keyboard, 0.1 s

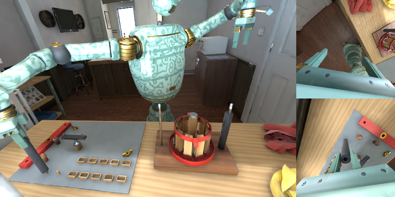R -506 341 369, 1 100 0, -58 0 82, 28. L 484 115 760, 0 100 0, -81 0 -59, 110. Base. Camera 543, -4 47 88, 100 9 0

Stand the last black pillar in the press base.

R> r6 x26
